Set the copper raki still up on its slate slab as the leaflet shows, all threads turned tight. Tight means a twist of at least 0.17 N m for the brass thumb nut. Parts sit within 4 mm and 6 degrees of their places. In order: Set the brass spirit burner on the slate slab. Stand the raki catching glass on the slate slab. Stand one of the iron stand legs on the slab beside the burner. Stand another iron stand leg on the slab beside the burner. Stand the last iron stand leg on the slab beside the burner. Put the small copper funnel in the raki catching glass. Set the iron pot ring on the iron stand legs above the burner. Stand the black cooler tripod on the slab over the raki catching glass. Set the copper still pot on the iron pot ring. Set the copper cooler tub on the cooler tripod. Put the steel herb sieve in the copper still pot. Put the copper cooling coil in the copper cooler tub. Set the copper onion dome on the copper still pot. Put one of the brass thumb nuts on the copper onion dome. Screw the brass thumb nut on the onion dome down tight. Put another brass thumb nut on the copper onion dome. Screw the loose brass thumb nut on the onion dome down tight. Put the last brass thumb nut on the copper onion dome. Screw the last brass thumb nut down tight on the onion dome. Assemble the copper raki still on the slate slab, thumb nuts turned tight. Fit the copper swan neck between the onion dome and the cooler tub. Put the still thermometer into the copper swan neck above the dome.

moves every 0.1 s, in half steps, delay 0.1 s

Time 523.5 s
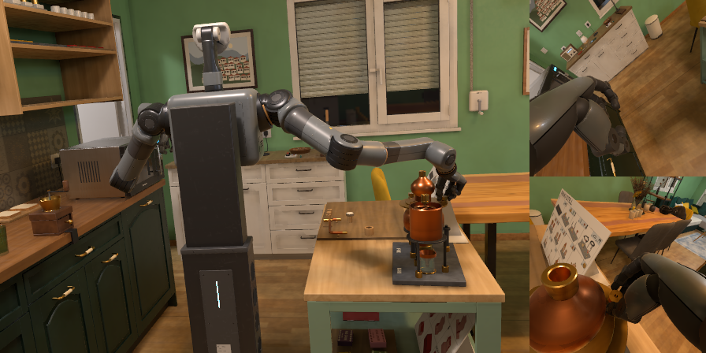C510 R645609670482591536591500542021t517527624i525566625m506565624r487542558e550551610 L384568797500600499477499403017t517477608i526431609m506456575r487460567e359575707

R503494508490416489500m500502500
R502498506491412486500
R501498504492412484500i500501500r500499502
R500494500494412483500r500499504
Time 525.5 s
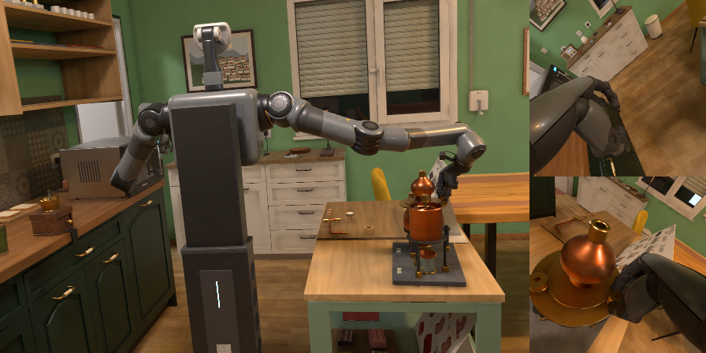C510 R645609670479598502510501599016t516531623i525564624m506563624r487540564e572546635 L384568797500600499477499403017t517477608i526431609m506456575r487460567e359575707

R498498494508590516500t503518494i499489497m500492497r500500497
R497494497509590514500t503515496i499491498m500494498
R496494499511590513500t503511497i499493498m500495499r500500497e435502426
R495500498515590512500t502508498i499494498m500496499r500501497
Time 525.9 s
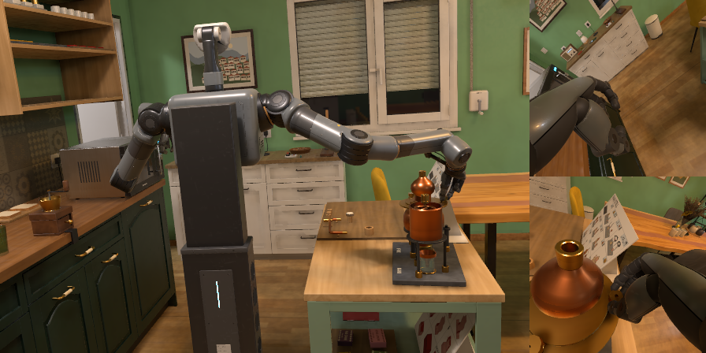C510 R645609670475594523569501572017t516530623i525564625m506563624r487540561e559550618 L384568797500600499477499403017t517477608i526431609m506456575r487460567e359575707

R495504493515584507500t502506499i500496499m500498500e436514453
R496502495510552505500t502505499m500499500
R497502499504520501500t501503499i500497499r500501500
Rt501502499m500499500r500501501
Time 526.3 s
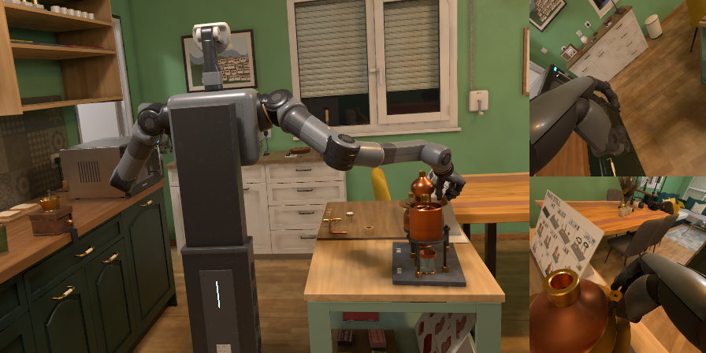C510 R645609670486591540595501533018t517530624i525565625m506564624r487541558e547551608 L384568797500600499477499403017t517477608i526431609m506456575r487460567e359575707

Rt501501500i500497499r500500502
Ri500498500
R502500499500498500500t500501500i500499500m500499500r500499500
R503500501498492501500t499500500i500501500m500501500r500500498
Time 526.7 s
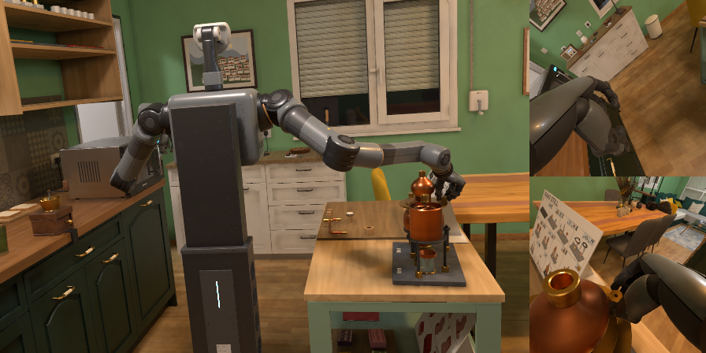C510 R645609670487591540595500531019t517529624i525565625m506564624r487541560e547552608 L384568797500600499477499403017t517477608i526431609m506456575r487460567e359575707

R503500503496478499500t500499500
R504500505492460496500t500498500i500502500m500503500
R505498507489438493500t500498500i500503500m500503500
R503494508488420491500t500498500
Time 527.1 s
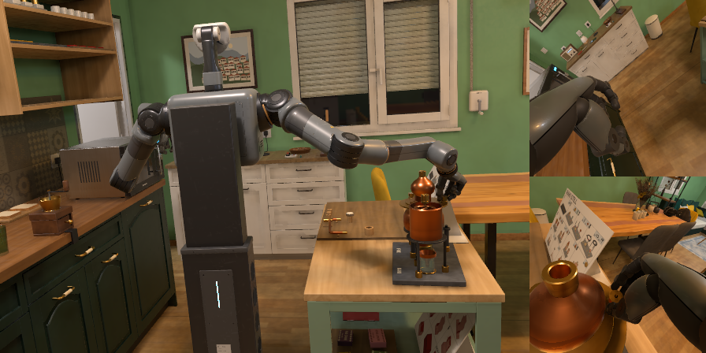C510 R645609670482592535589500546022t517527624i525566625m506565624r487541558e551550610 L384568797500600499477499403017t517477608i526431609m506456575r487460567e359575707

R501494508489412487500
R500498506490412484500i500501500
R501496502492412484500
R499494498494412483500
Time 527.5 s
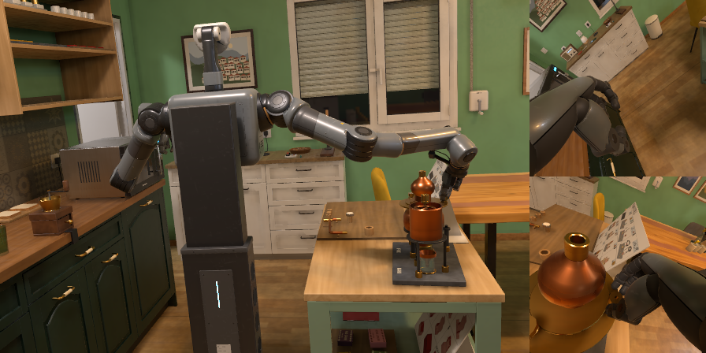C510 R645608671475596511539500592027t517525624i525568625m506568624r487541558e564548623 L384568797500600499477499403017t517477608i526431609m506456575r487460567e359575707

R498500501498412482500
R496506501498418484500r500499504
R496504501498448490500m500501500r500499505
R498502501499480496500r500499506
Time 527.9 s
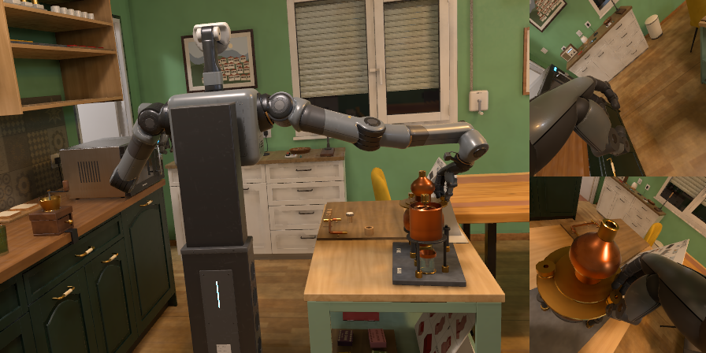C510 R645608671485599498479499598027t517525624i525569625m506568624r487541559e575544642 L384568797500600499477499403017t517477608i526431609m506456575r487460567e359575707

Rr500500505
hold
hold
Rr500500501
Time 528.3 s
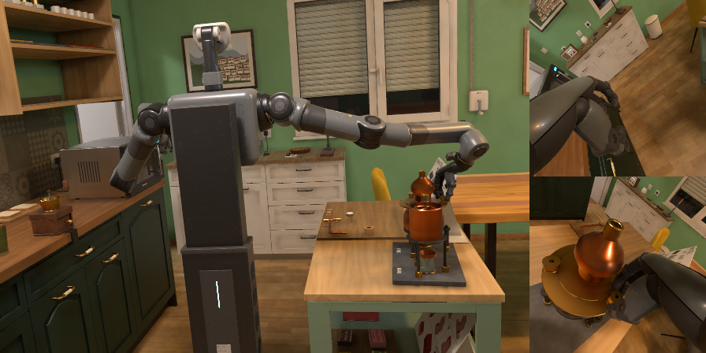C510 R645608670486599497475500597027t517525624i525569625m506569624r487540565e576543645 L384568796500600499477499403017t517477608i526431609m506456575r487460566e359575707

R500500500500502500500t500505500i500495500m500495500r500500501
R501500497500506500500t501511498i499494499m500496499
R501498496499514503500t500502500i500497500m500499500r500500501
R499498498499528504500t500506499i500496499m500498500
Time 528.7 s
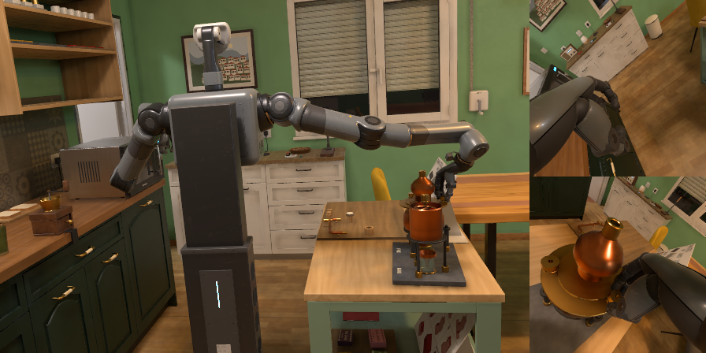C510 R645609670485599497478500598020t517529624i525565625m506565624r487540566e576543644 L384568797500600499477499403017t517477608i526431609m506456575r487460567e359575707

R502498499499548509500t501512497i499492498m500494499r500500497
R501496497501570515500t502519494i499489497m500491497
R501496496504584516500t503516495i499491497m500494497e448516410
R500496494506588517500t503513496i499492498m500495498r500500497
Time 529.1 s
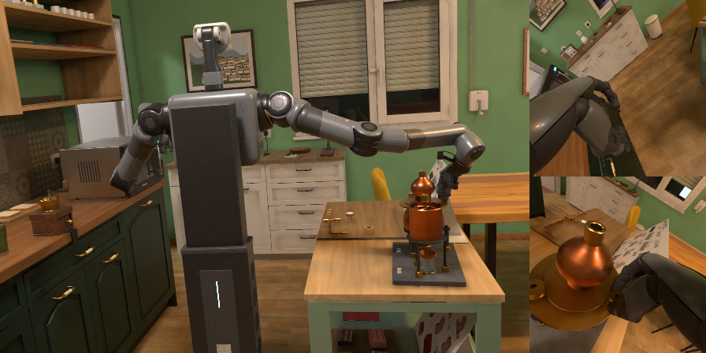C510 R645609670478598502511501599017t516530623i525564625m506563624r487541564e571546633 L384568797500600499477499403017t517477608i526431609m506456575r487460567e359575707

R499496496510590516500t503509498i499494498m500497499r500500497
R496494501511590513500t502507498
R496496499513590512500t502507499i500495499m500498500r500500497
R496502495515590512500t502505499
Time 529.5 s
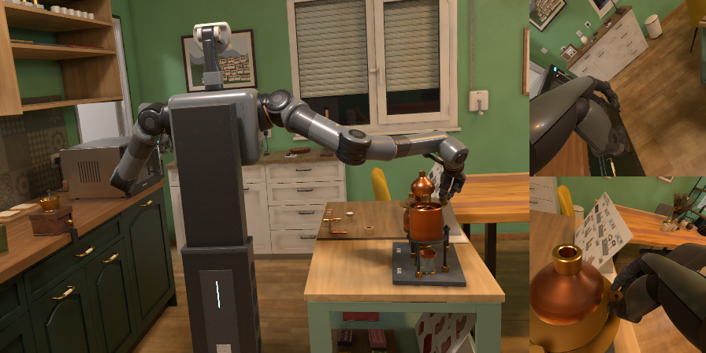C510 R645608670477594526576501565018t516530623i525564625m506564624r487540561e557549615 L384568797500600499477499403017t517477608i526431609m506456575r487460567e359575707

R496504495513570506500i500496499r500501498e446524469
R497502497507534502500t502504499i500496499m500499500r500501500
Rt501503500i500496499r500501501
Rt501502500i500497499r500500502
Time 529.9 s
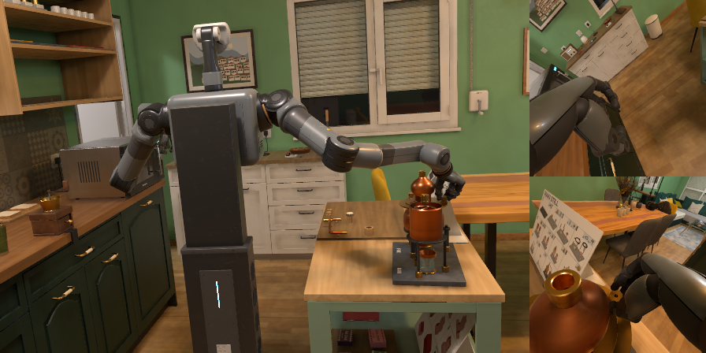C510 R645609670487591540595500531018t517530624i525565625m506564625r487541559e546552608 L384568797500600499477499403017t517477608i526431609m506456575r487460567e359575707

R500502500r500499503
R500502500t501501500i500499500m500499500r500500501
R503502501500496500500t500501500i500500501m500501500r500500499
R504502501498486501500t500499500i500501500
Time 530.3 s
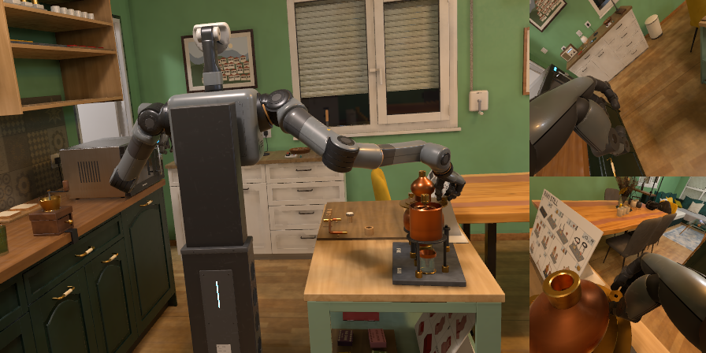C510 R645609670487591540595500531019t517529624i525565625m506564625r487541561e547552608 L384568797500600499477499403017t517477608i526431609m506456575r487460567e359575707

R503500503495470498500t500499500i500502500m500502500
R503498508492448495500t500498499i500503499m500503500
R503494508488428491500t500497500i500503500m500504500
R503494508488416490500t500497500i500503500
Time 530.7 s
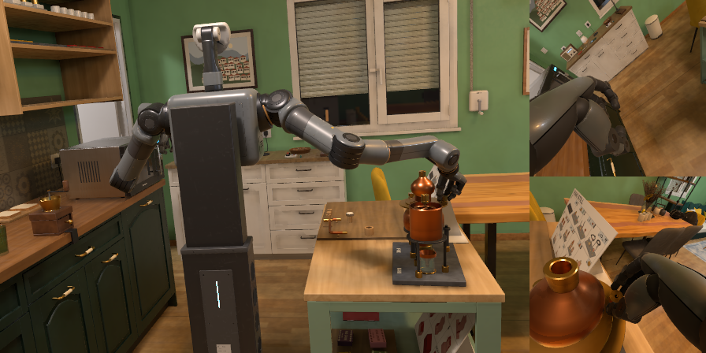C510 R645609670479593530582500557024t517527624i525567625m506567625r487541560e552551611 L384568797500600499477499403017t517477608i526431609m506456575r487460567e359575707

R502498506489412487500t500498500i500503500m500501500
R501498504492412484500i500501500r500500503
R500494500494412483500r500499505
R498496501496412482500r500499505
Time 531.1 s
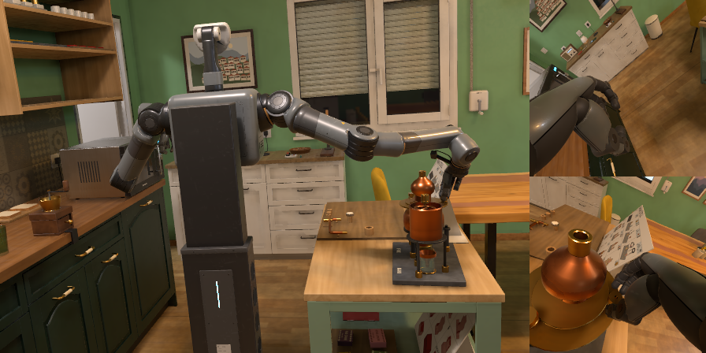C510 R646608671476597509531499595028t517524624i526570625m506569625r487541561e565548625 L384568797500600499477499403017t517477608i526431609m506456575r487460567e359575707

R496504501498412482500t500501500r500500504
R496506501499432485500r500500502
R498502501499466492500i500499499
Rr500500501
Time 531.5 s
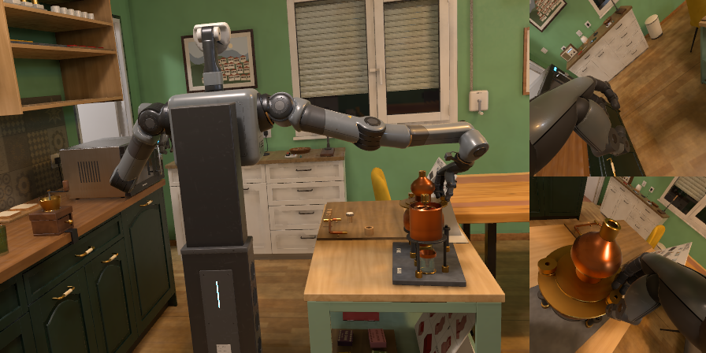C510 R645608671485599498480499598028t517525624i526569625m506568625r487540566e576544643 L384568797500600499477499403017t517477608i526431609m506456575r487460567e359575707

hold
hold
hold
R501502502499502503500t500503500i500499500m500497500
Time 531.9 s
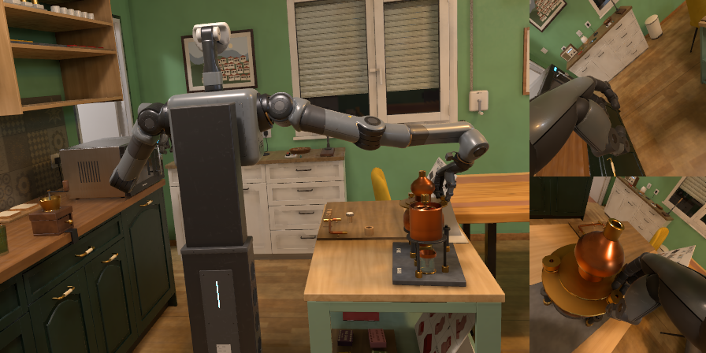C510 R645608670486599497476500597027t517525624i525568624m506568625r487540567e576543644 L384568796500600499477499403017t517477608i526431609m506456575r487460567e359575707

R500502500499508503500t500505500i500496500m500495500
R502498499499522504500t500504500m500496500
R501498496500536506500t500501500i500499501m500499500
R499496498500558511500t500507498i500500499m500498499r500500499
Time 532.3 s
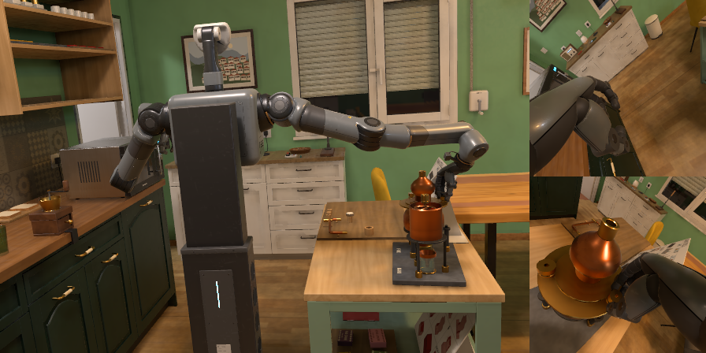C510 R646608670483599498487500599020t517528624i525565624m506564625r487540567e575544642 L384568797500600499477499403017t517477608i526431609m506456575r487460567e359575707

R501496496501578515500t501513497i500497499m500496498r500500497e453518413
R501498496506588517500t502514496i500495499m500494498
R499500496508590516500t503516495i500494498m500493497r500500497
R496498499510590516500t503514495r500500497
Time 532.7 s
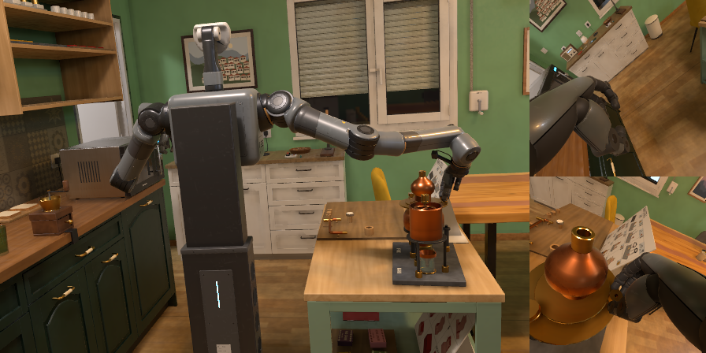C510 R645608670475596512543500590017t516531623i525566624m506564624r487540564e566548626 L384568797500600499477499403017t517477608i526431609m506456575r487460567e359575707

R494496502511590513500t502514496i499492498m500492497r500500497
R496500499515590512500r500500497e436500436
R496504495516584509500t503517495i499491498m500491497r500500497e440510454
R497504497510552505500t504517495i499493498m500492498
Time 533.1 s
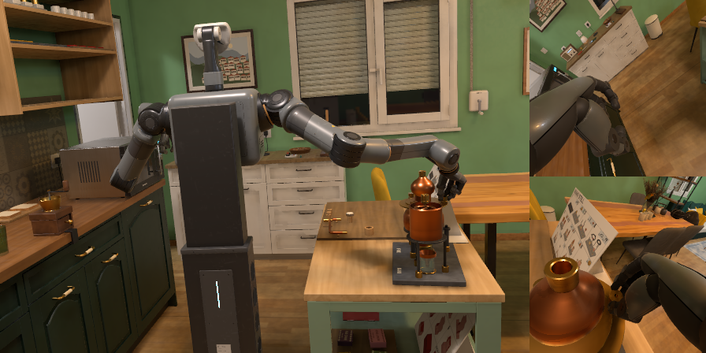C510 R645609670480593532586501552017t515531623i525565624m506563624r487541561e552550610 L384568797500600499477499403017t517477608i526431609m506456575r487460567e359575707

R500502500504520501500t503514496i500494498m500494498r500501497
Rt503511497i500495498m500495498
R501502502t503509498i500496499m500496499
Rt502508498r500501499
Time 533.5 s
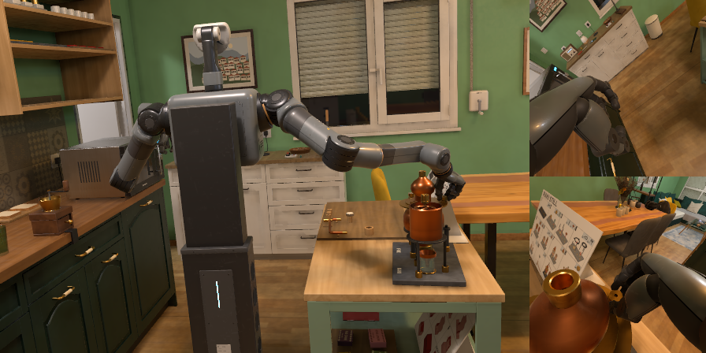C510 R645609670487591540595500530017t516531623i525565624m506563624r487541558e547552608 L384568797500600499477499403017t517477608i526431609m506456575r487460567e359575707

Rt501506499i500497500m500498500
R503502501500498500500t500502500i500499500m500499500
R504504501498492501500t500499500i500500499m500500499r500499501
R503502503496478499500i500501500m500501500
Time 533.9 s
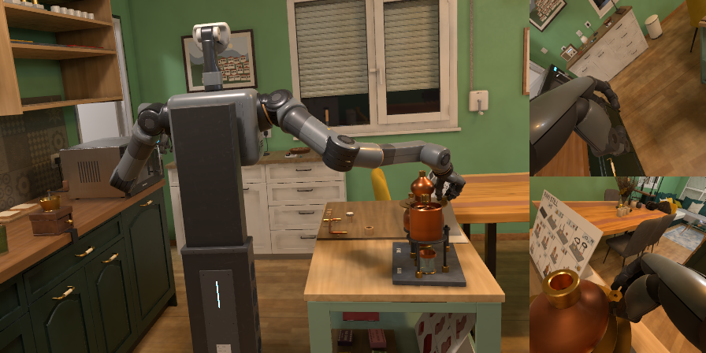C510 R645609670487591540595500531018t517529624i525565625m506563624r486542557e547552608 L384568797500600499477499403017t517477608i526431609m506456575r487460567e359575707

R504502505492460496500t500499500i500502500m500503500
R505498507489438493500t500499499i500503500m500503500
R503496508488420491500t500498500m500503500
R502496506489412487500t499499499i500500499
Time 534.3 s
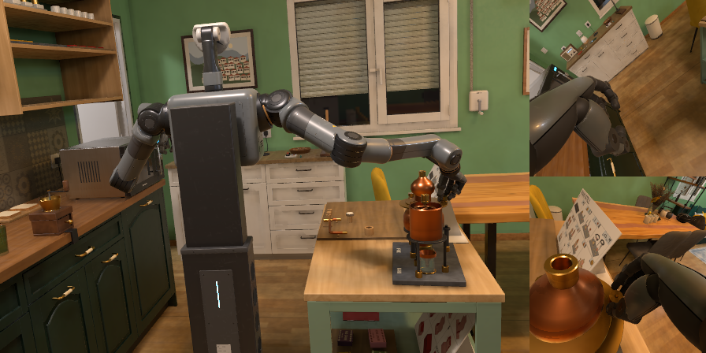C510 R645609670479593530582500557023t517527624i525567624m506565624r487541558e553550612 L384568797500600499477499403017t517477608i526431609m506456575r487460567e359575707

R502498506490412484500i500499500
R501496502492412484500
R500492500494412483500
R498498501496412482500t500499500r500500502
